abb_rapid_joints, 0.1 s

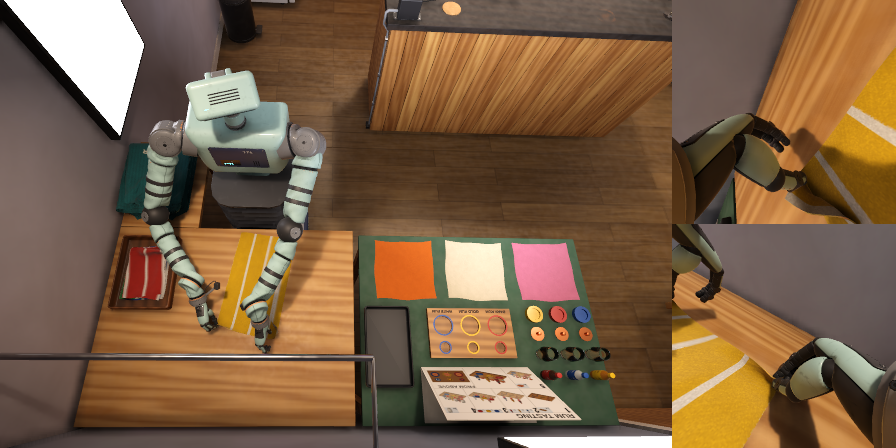R joints 37 26 -44 70 23 -34 70, 602 -114 20, 24 37 -90, 97 -4 24, 0, tips 13 38 102, 16 46 105, 4 43 103. L joints 65 3 -43 25 25 -58 48, 658 94 37, 3 31 -95, -99 13 1, 40, tips 13 -13 105, 18 -66 105, 3 -65 105. Torso joints 316. Base. Camera 758 288 1495, -37 4 -93, -1 100 4
T_ROB_R: MoveAbsJ [37.4,26.5,-43.7,70.0,23.4,-34.4,69.8], vmax, fine, tool0;
T_ROB_R: g_MoveTo 0.0;
T_ROB_R: Set_thumb [12.9,37.5,102.3];
T_ROB_R: Set_index [16.3,45.5,104.7];
T_ROB_R: Set_middle [3.9,43.1,102.9];
T_ROB_L: MoveAbsJ [65.0,2.6,-42.7,24.9,25.5,-58.1,48.2], vmax, fine, tool0;
T_ROB_L: g_MoveTo 39.7;
T_ROB_L: Set_thumb [12.8,-13.2,104.7];
T_ROB_L: Set_index [17.6,-65.6,105.3];
T_ROB_L: Set_middle [3.4,-65.5,105.3];
Set_torso [315.6];
Set_base [0.0,0.0,0.0];

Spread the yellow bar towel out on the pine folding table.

T_ROB_R: Set_thumb [14.9,50.2,96.5];
T_ROB_R: Set_index [16.3,34.8,100.2];
T_ROB_R: Set_middle [4.0,42.1,102.4];
T_ROB_L: MoveAbsJ [65.5,1.8,-43.2,21.7,25.0,-55.3,47.4], vmax, fine, tool0;
T_ROB_L: g_MoveTo 40.1;
T_ROB_L: Set_thumb [12.7,-13.5,104.8];
T_ROB_L: Set_index [17.6,-65.7,105.3];
T_ROB_L: Set_middle [3.4,-65.6,105.3];
Set_base [-0.1,0.0,0.0];
